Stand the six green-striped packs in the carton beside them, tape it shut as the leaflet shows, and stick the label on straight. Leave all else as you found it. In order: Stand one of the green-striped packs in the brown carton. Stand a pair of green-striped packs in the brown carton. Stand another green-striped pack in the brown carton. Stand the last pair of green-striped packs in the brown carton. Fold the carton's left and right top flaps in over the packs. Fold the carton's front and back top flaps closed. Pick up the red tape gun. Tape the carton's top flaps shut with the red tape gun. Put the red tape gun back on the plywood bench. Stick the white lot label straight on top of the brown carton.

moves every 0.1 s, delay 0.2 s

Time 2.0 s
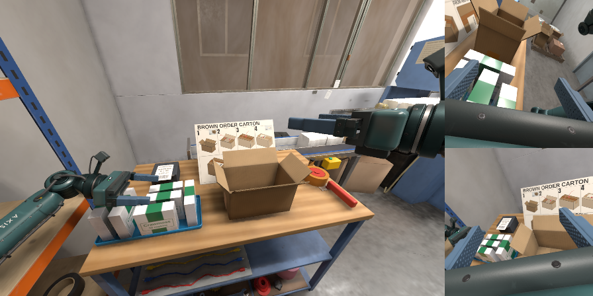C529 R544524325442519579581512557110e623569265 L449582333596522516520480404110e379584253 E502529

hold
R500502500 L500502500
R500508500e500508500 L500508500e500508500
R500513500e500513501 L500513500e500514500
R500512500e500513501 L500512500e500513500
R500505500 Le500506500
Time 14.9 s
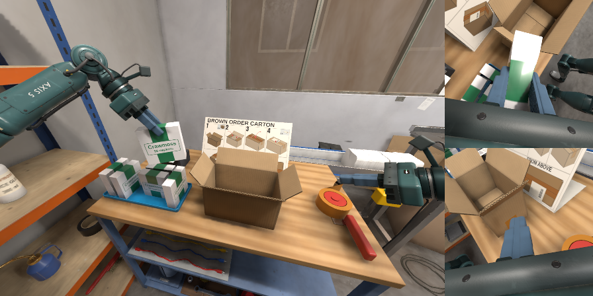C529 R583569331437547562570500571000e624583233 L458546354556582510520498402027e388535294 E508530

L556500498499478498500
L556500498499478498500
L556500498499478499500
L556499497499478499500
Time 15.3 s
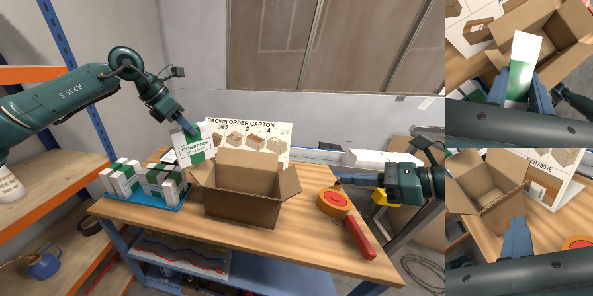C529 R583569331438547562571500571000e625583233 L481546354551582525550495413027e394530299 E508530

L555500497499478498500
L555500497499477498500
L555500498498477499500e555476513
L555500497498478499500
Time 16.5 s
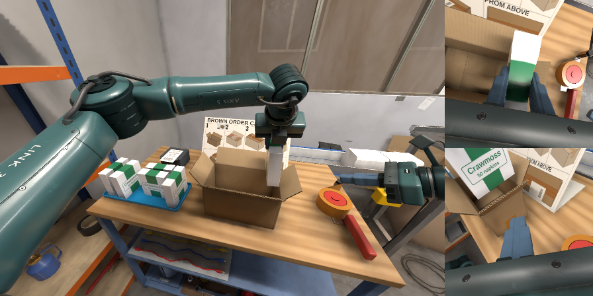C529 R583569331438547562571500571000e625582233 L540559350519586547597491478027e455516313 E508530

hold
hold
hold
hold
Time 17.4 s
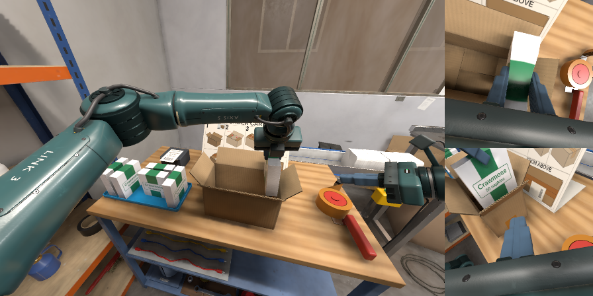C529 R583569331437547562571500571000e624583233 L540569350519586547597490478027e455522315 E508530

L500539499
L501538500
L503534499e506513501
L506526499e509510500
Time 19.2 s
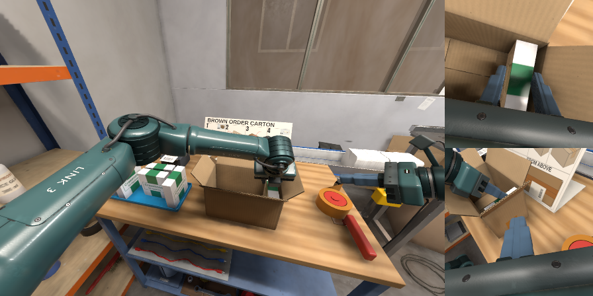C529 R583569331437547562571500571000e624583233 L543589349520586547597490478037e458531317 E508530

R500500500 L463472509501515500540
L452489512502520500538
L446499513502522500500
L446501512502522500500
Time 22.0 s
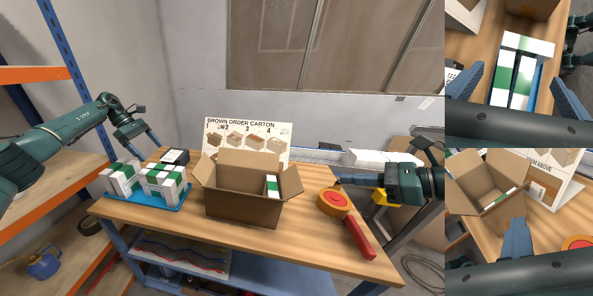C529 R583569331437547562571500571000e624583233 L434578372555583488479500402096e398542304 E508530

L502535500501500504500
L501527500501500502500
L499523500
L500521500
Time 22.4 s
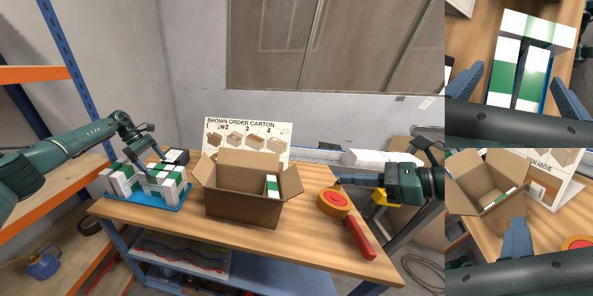C529 R583569331437547562571500571000e624583233 L435594372549586490479500402096e397547303 E508530

L500514500
hold
L500500500
L500500500500500500460
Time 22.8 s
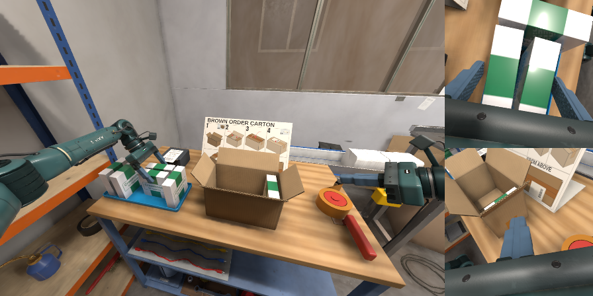C529 R583569331437547562571500571000e624583233 L435601372549587490479500402096e397550303 E508530

hold
L500500500
hold
hold
hold
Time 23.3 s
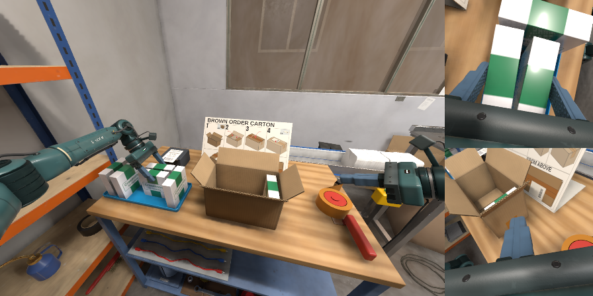C529 R583569331437547562571500571000e624583233 L435601372549587490479500402077e397550303 E508530

hold
hold
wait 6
L500483500
L500465500
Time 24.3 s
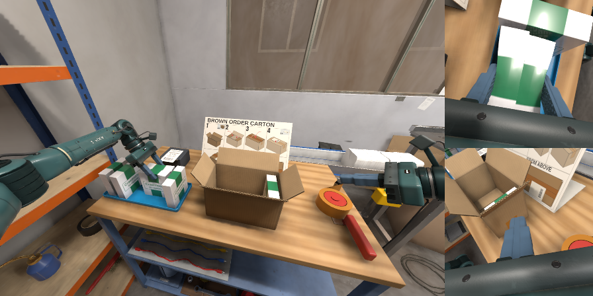C529 R583569331437547562571500571000e624583233 L435601372549587490479500402058e397550303 E508530

L501450500500500498500
L501447499
L501445500499500498500
L501445500499500498500
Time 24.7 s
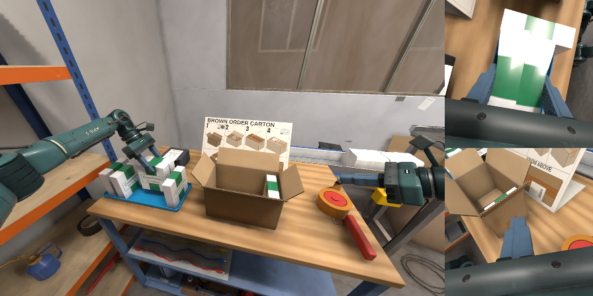C529 R583569331437547562571500571000e624583233 L435589372550586490479500402058e397546303 E508530

L501444499499500497500
L503445499500499497500
L510449498499496498500
L521454496499491498500
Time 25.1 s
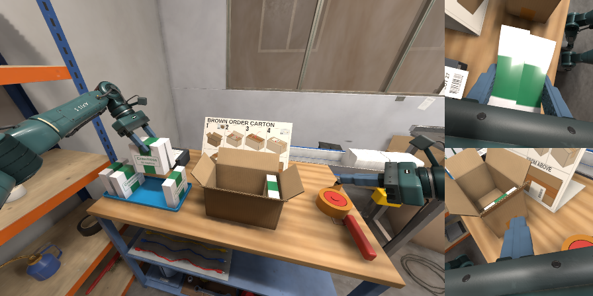C529 R583569331437547562571500571000e624583233 L435566372552585489479500402058e400537305 E508530

L535469494499484498500e490490492
L546483492499478498500e483497488
L551494490498476498500e484501488
L553498490498475498500
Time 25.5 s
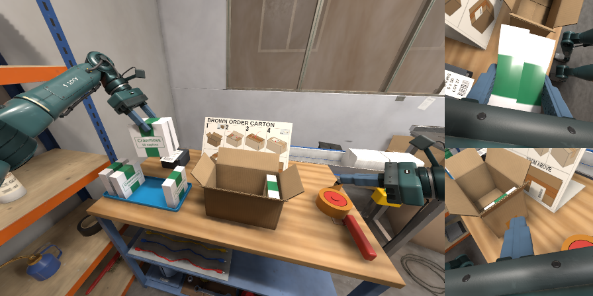C529 R583569331437547562571500571000e624583233 L444547370556583496492500400058e400529304 E508530

L553500490498475498500
L553500490499475498500
L553500491499474498500
L553500490498474498500
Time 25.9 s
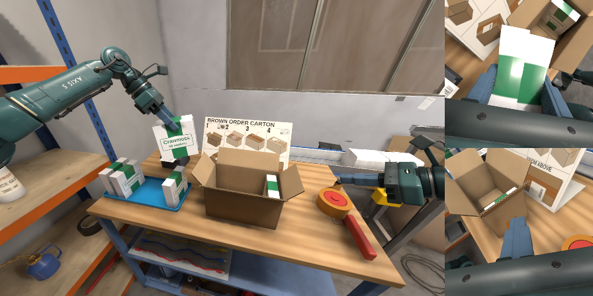C529 R583569331437547562571500571000e624583233 L465546366555582513528497404058e396529301 E508530

L552499490498475498500
L552500490498475498500
L551500490498475498500e534475511
L551499489498474498500e541473511
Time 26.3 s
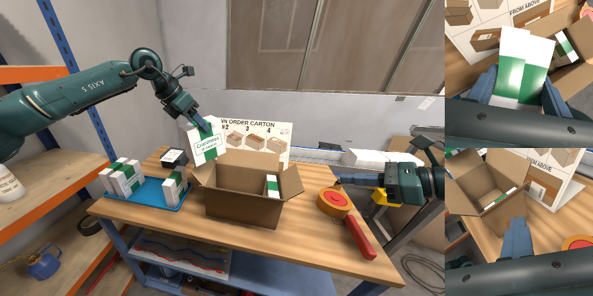C529 R583569331437547562571500571000e624583233 L487546362548582531560495421058e402524303 E508530

L550499489499474499500
L550501488498475499500
L549505489498475499500
L545512489497477499500
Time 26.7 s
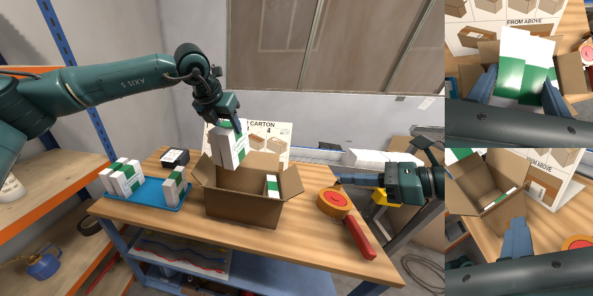C529 R583569331438547562571500571000e624583233 L509546358535582545585492448058e419514308 E508530

L531528492495485500500
L515540496494493500500
L503531499496497500500
L500512499498499500500
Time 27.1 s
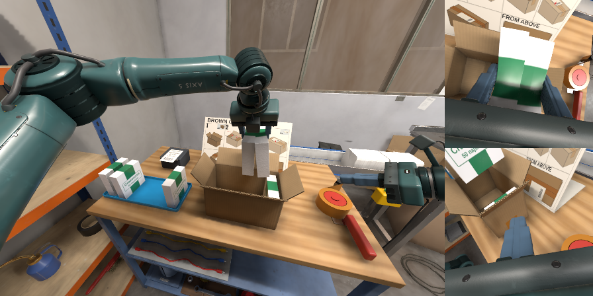C529 R583569331437547562571500571000e624583233 L526552353521584550597490476058e441510311 E508530

hold
hold
hold
hold
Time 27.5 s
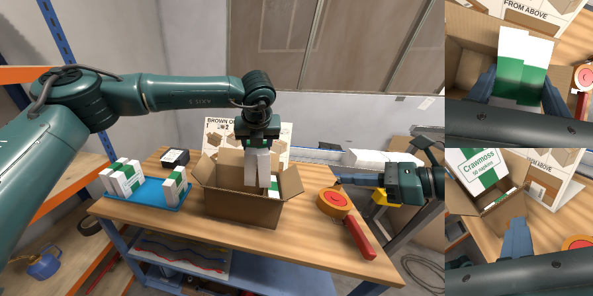C529 R583569331437547562571500571000e624583233 L527560353519586547597490479058e443513313 E508530

hold
L500523500
L500545500e500515506
L500552500
L500543500
L500540499
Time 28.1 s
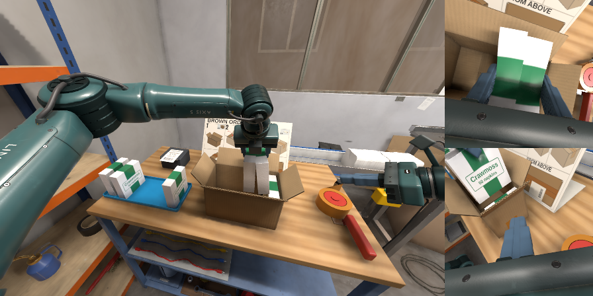C529 R583569331437547562571500571000e624583233 L527569353519586547597490479058e443517314 E508530

L500539500
L501537500
L502534499
L506526499
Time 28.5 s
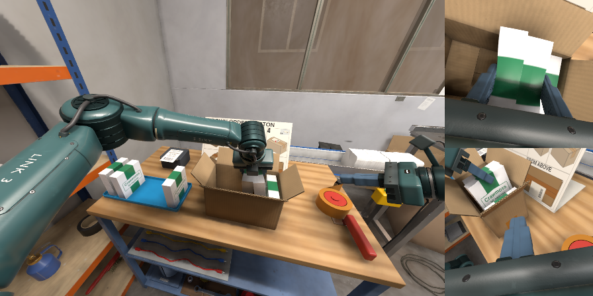C529 R583569331437547562571500571000e624583233 L528587353520586547597489479058e443524316 E508530

L509518498500500500516
L507508499
hold
hold
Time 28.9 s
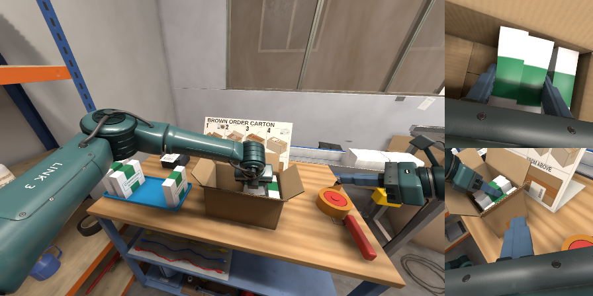C529 R583569331437547562571500571000e624583233 L530598352520586547597489479064e447531318 E508530

hold
hold
L500487499
L500473499
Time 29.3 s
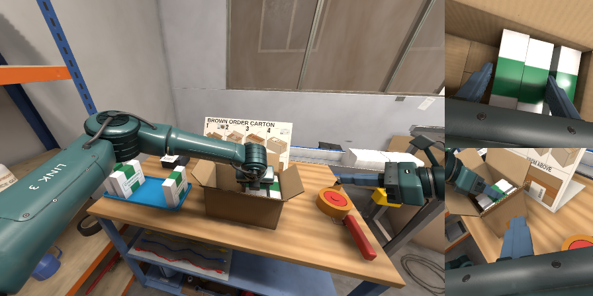C529 R583569331437547562571500571000e624583233 L530599352520586547597489479074e447531318 E508530

L500458500e497476495
L498450500500500501475
L490447501501500501500
L477454503502500501500
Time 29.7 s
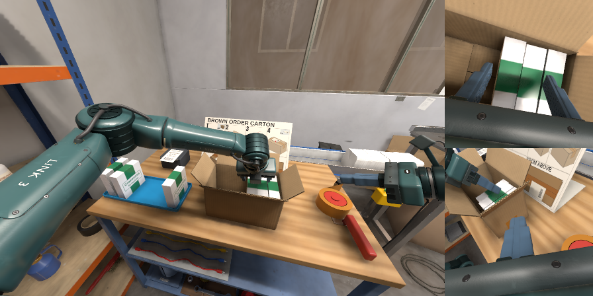C529 R583569331437547562571500571000e624583233 L530589352520586547597489479074e446526317 E508530

L461472507503500502500
L449489508504500502500
L444499509504501503500
L443501509504501503500e451499487
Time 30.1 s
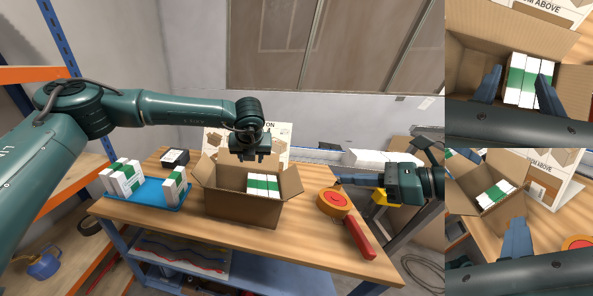C529 R583569331437547562571500571000e624583233 L521571354518585549597492479049e437517314 E508530

L443501509504500503500
L443501509504500503500
L443502509503500502500
L443503509502500502500
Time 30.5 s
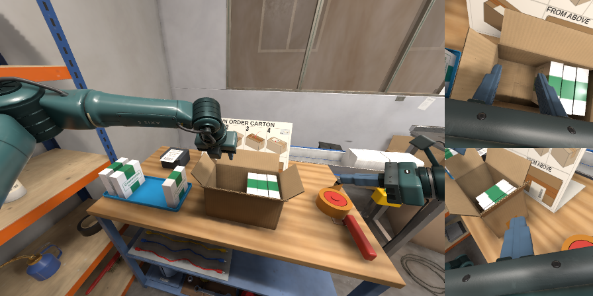C529 R583569331437547562571500571000e624583233 L498570357516582555597497477049e416517309 E508530

L443504508e460510475
L444505508e461511472
L444505508e464514471
L447506507e469516473
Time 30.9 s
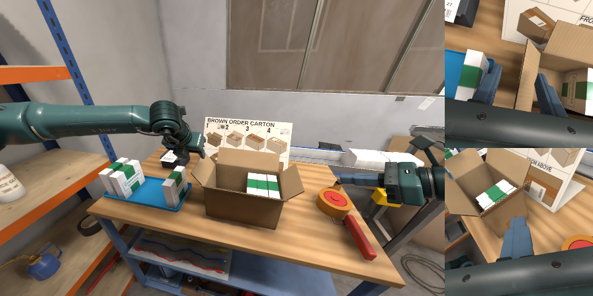C529 R583569331437547562571500571000e624583233 L474571361514581557597500477049e397522299 E508530

L466504505e481509482
hold
L500500500
hold
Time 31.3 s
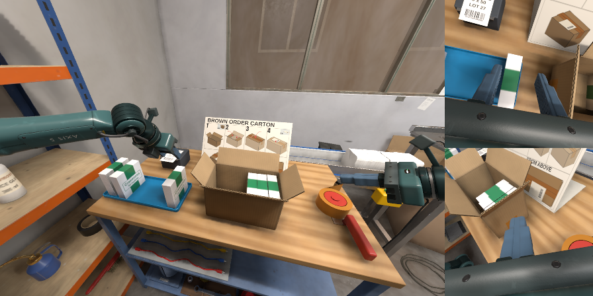C529 R583569331437547562571500571000e624583233 L454573364514581557597500477049e385527288 E508530

L500503500
L500518502498499501500
L500534503495499502500
L500542504493500502500
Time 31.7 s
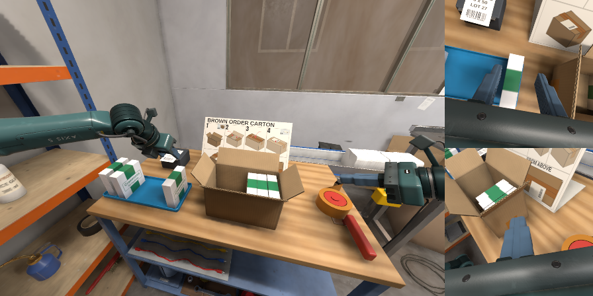C529 R583569331437547562571500571000e624583233 L453574364514581557597500477049e385527288 E508530

L500541504493500501500
L499534502
L500527501
L500523500e503505504
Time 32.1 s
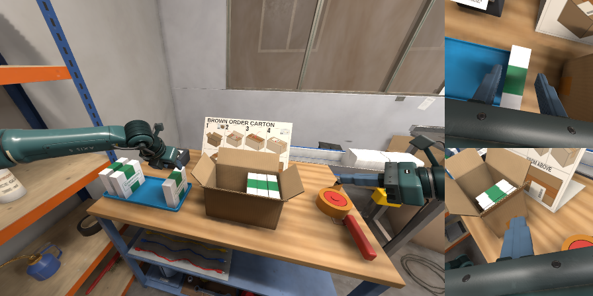C529 R583569331437547562571500571000e624583233 L453589365511586550597500478049e387531293 E508530

L500522500
L500514500
hold
hold
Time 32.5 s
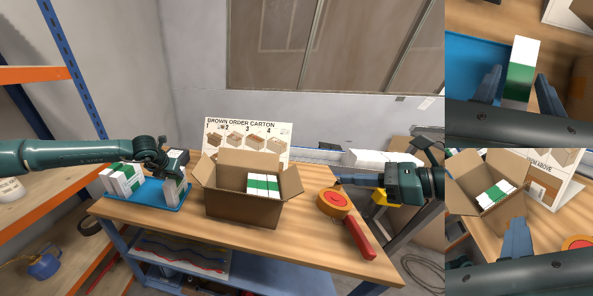C529 R583569331437547562571500571000e624583233 L453600365511586549597500478049e388534294 E508530

L500499500500500501477
hold
L500500500500500500500
hold
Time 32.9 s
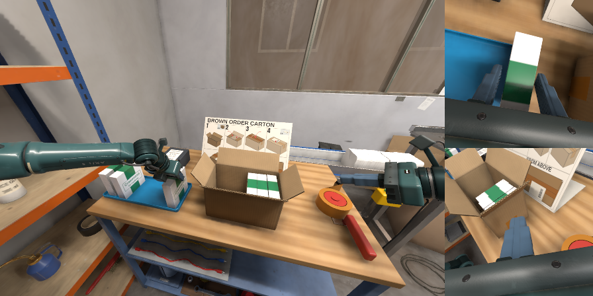C529 R583569331437547562571500571000e624583233 L453601365511586549598500478045e389534295 E508530

hold
hold
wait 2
L500483500
L500465500
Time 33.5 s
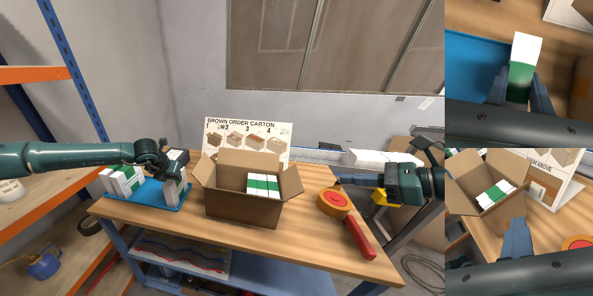C529 R583569331437547562571500571000e624583233 L453601365511586549598500478028e389534295 E508530

L500451500501500499500
L500448500502500499500e497482492
L501446500
L501446500502500500500
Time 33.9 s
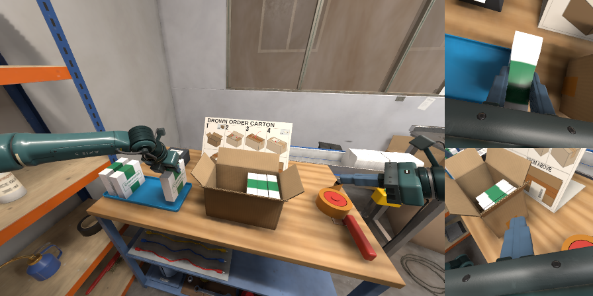C529 R583569331437547562571500571000e624583233 L453589365511586550598500478028e387531293 E508530

L501446500502500500500
L502446500502500500500
L508448499502500499500e508480499
L517453498502500498500e513478503
